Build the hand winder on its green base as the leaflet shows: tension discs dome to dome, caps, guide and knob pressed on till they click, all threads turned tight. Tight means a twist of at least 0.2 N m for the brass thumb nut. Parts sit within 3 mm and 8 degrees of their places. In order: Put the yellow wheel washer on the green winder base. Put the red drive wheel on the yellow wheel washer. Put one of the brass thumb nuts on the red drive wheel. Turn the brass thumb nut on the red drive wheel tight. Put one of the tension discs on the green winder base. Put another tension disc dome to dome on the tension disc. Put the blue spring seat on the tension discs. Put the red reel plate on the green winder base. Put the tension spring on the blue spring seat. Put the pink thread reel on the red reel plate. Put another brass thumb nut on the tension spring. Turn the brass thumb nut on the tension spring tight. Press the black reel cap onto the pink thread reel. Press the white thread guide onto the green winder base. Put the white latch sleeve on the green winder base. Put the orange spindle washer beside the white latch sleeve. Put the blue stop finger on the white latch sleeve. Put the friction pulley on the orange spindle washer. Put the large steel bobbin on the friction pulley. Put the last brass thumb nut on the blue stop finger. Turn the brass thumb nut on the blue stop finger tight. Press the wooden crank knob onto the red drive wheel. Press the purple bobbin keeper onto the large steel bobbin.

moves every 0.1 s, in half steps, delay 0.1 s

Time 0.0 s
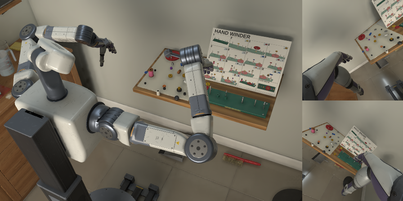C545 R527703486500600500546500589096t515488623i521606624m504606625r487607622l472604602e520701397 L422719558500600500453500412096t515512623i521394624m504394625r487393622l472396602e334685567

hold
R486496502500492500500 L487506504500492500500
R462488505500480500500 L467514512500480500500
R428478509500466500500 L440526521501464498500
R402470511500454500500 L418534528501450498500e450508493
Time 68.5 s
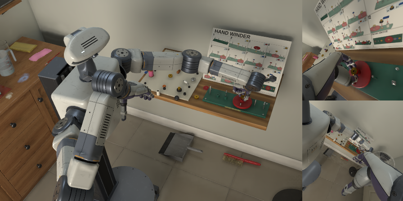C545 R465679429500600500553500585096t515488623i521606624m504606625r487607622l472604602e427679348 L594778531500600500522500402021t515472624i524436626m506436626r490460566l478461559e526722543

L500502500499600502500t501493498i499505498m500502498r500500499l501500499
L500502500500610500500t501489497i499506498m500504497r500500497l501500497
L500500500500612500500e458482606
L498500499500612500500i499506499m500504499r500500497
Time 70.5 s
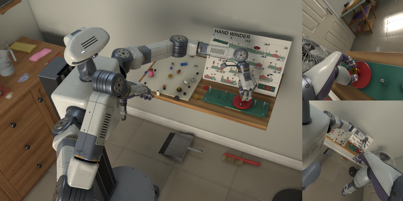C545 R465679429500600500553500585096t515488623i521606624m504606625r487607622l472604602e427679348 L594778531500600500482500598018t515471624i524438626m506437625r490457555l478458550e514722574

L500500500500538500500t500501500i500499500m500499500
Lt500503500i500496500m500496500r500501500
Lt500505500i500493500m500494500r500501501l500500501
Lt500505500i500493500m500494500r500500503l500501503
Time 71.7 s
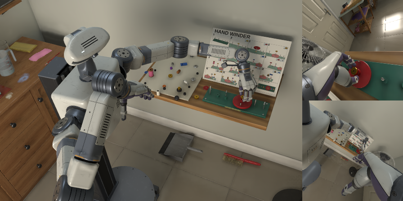C545 R465679429500600500553500585096t515488623i521606624m504606625r487607622l472604602e427679348 L594778532499600501469499595031t515476624i523430626m506430625r490459564l479460557e512722577

L499500497499416497500e468472546
L500500500499420497500l500500501
L500498500498420499500
L498500499498420499500
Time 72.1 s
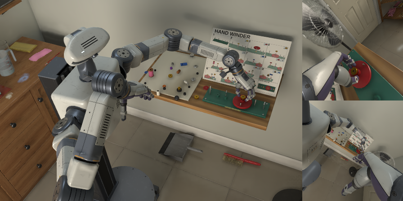C545 R465679429500600500553500585096t515488623i521606624m504606625r487607622l472604602e427679348 L594778531500600501421499561031t515476624i523430626m506430625r490459566l478461559e505717587

L501500498500414500500
L500500500500410500500
L503500499500402500500
L503500499500394500500
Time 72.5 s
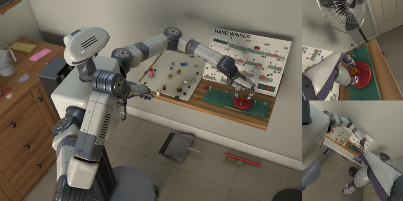C545 R465679429500600500553500585096t515488623i521606624m504606625r487607622l472604602e427679348 L593778531500600500400500509031t515476624i523430626m506430625r490459566l479461559e506717586

L503500499502388501500
L500500500502388501500
L500500500502388501500
L500502500502388501500
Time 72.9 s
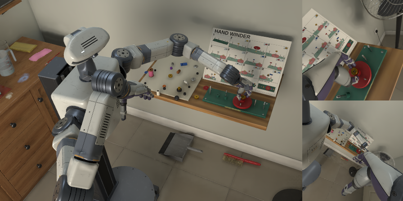C545 R465679429500600500553500585096t515488623i521606624m504606625r487607622l472604602e427679348 L594778531500600499420500441031t515476624i523430626m506430625r490459566l479461559e514721575

L498502499501388503500
L498502499501388503500e541508388
L496502498501396503500t500495500i500506500m500504501
L496500498501408503500
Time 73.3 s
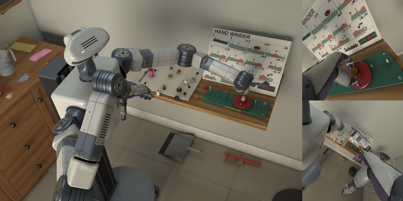C545 R465679429500600500553500585096t515488623i521606624m504606625r487607622l472604602e427679348 L594778532501600499482500402031t515476624i523430626m506430625r490459566l479461559e522725556

L496502498501436503500t500495500i500507500m500505500
L498502499501476503500t499500500i500507500m500506500
L500502500500522500500t500501500i500502500m500506500
L500500500500568500500i500501499m500503500
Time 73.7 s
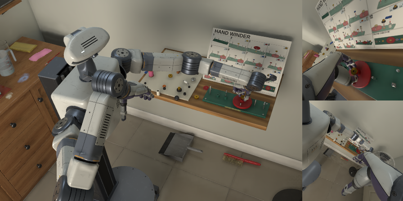C545 R465679429500600500553500585096t515488623i521606624m504606625r487607622l472604602e427679348 L594778531500600500526500403022t515473625i524436626m506435626r490459566l479461559e526724541

L500500500500598500500t501493498i499505498m500501498e473498607
L500502500500610500500t501488497i499508497m500504497r500500497l500500498
L498502499500610500500t501486497i499509498m500505497l501500497
L498500499500610500500t500486497m500506498r500500497e455482603
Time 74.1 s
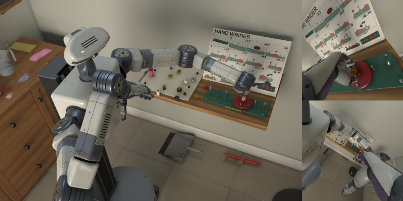C545 R465679429500600500553500585096t515488623i521606624m504606625r487607622l472604602e427679348 L594778531500600500470500405019t515472624i524438625m506437625r490459565l479461559e521724559

L500500500499614502500i498509498r500500497l501499498
L500500500497614501500t500487496l500500498
L499500502497612501500r500500497l500500498
L497500501498612499500t501487496i499510497r500500497l500500498
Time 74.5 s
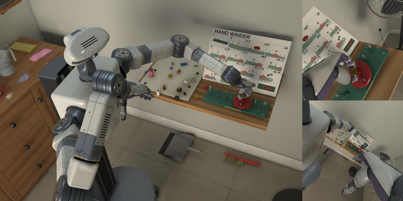C545 R465679429500600500553500585096t515488623i521606624m504606625r487607622l472604602e427679348 L594778531500600500408500460018t515471624i524438626m506437625r490459561l479460555e510720581

L499500502498606499500e465478547
L499500502498594499500r500499497l500499498
L500500500498584499500
L500500500497580501500
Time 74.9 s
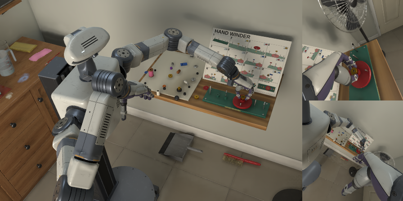C545 R465679429500600500553500585096t515488623i521606624m504606625r487607622l472604602e427679348 L594778531500600501404500528017t515470624i525438626m506437625r490459558l479460553e505717588

L502500501499578502500m500507497r499499499l500499499
L501500503499578502500
L499500502500580500500e523512471
L499500502498588499500
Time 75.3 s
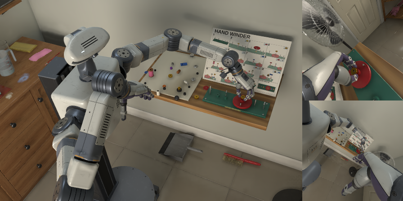C545 R465679429500600500553500585096t515488623i521606624m504606625r487607622l472604602e427679348 L594778531500600501427499568017t515471624i525438626m506437625r490458557l478459551e506719586

L500500500499592502500
L502500501499594502500
L502500501500592500500t501490497i498508497m500505498r500499499
L500500500500570500500t500496499i499503499m500502499
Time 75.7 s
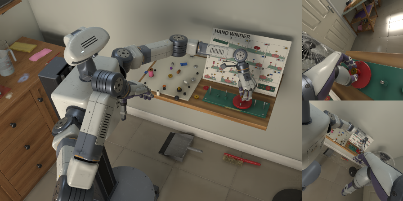C545 R465679429500600500553500585096t515488623i521606624m504606625r487607622l472604602e427679348 L594778531500600500479500598017t515471624i525439626m506437625r490458557l478458551e514722574

L500500500500542500500t500501500i500499500m500499500r500501500
Lt500502500i500497500m500496500r500501500
L499500502502506501500t500504500i500495500m500495500
Lt499506500i500490499m500493500r500501504l500500502
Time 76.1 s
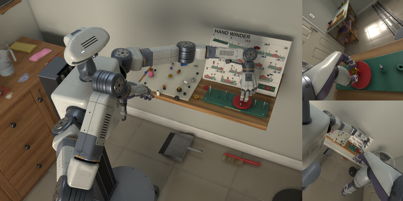C545 R465679429500600500553500585096t515488623i521606624m504606625r487607622l472604602e427679348 L594778531500600499513501599021t516473624i525437626m506436625r490458556l478458551e521721560

Lt500503500i499493499m500496500l500501503
Li499497500r500501507l501503504
L500500500501486498500t500499500l501502505
L502500501501456498500r500500504l500500503e465502574
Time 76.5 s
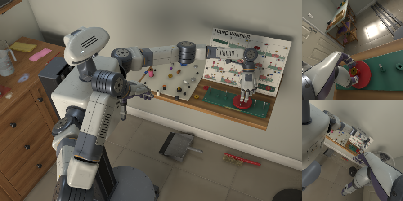C545 R465679429500600500553500585096t515488623i521606624m504606625r487607622l472604602e427679348 L594778531500600500513500599032t515477624i524429625m506430625r490460561l478460554e521721560

L501500503500428500500i500501500r500500502l500500503
L496500503498410499500r500500502
L497500501498402499500
L498498499498406499500l501500501
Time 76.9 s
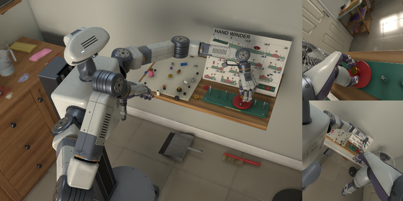C545 R465679429500600500553500585096t515488623i521606624m504606625r487607622l472604602e427679348 L594778532500600501473499596031t515476624i524430626m506430625r490460565l478461558e513721576

L500498496498414499500
L499500497499420497500e477474533
L501500498499422497500
L500500500498424499500
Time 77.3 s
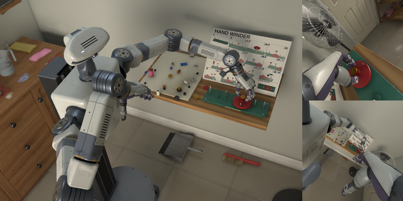C545 R465679429500600500553500585096t515488623i521606624m504606625r487607622l472604602e427679348 L594778531500600501423499564031t515476624i524430626m506430625r490460566l479461559e506718587

L500500500497420501500
L500500500500414500500
L501500498500408500500
L501500498500400500500
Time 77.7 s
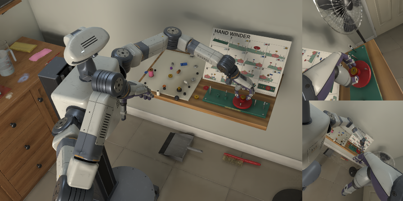C545 R465679429500600500553500585096t515488623i521606624m504606625r487607622l472604602e427679348 L593778531499600500401499515031t515476624i524430626m506430625r490460566l479461559e505716587

L502500501500392500500
L503500499502386501500
L501500498502386501500
L500502500502384501500e554516402
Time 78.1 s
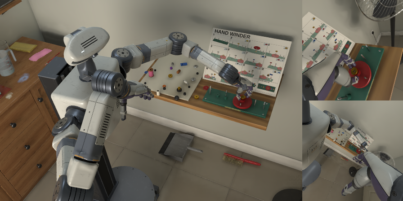C545 R465679429500600500553500585096t515488623i521606624m504606625r487607622l472604602e427679348 L594778531500600499415500447031t515476624i524430626m506430625r490460566l479461559e513720577

L500502500502384501500
L498500499501386503500
L496500498500388504500t500497500i500504500m500503500
L496502498500400504500t500495500i500506500m500504500
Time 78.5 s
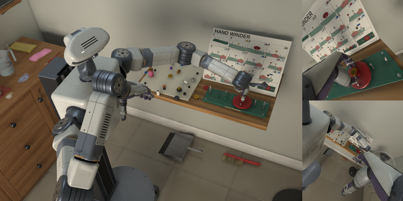C545 R465679429500600500553500585096t515488623i521606624m504606625r487607622l472604602e427679348 L594778531501600499476500403031t515476624i524430626m506430625r490460566l479461559e522723558

L496502498501416503500i500506500m500504500
L498500499502452501500t500496500i500506500m500504500
L498500499502490501500t500501500i500506500m500504500
L500502500500540500500i500501499m500504500e491498549
